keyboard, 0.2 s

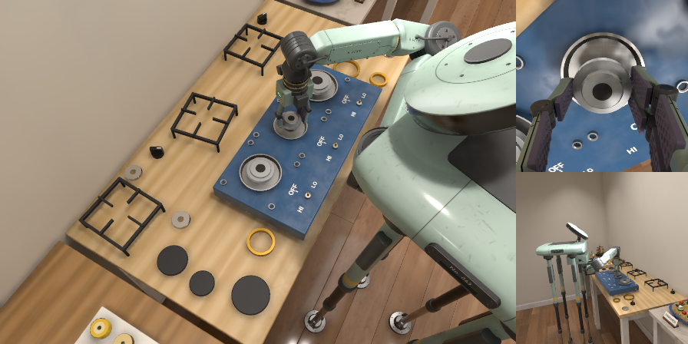R 91 873 679, 0 100 0, 91 0 41, 58. Base. Camera 983, 0 87 50, 100 0 0

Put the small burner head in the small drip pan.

> f4 x5
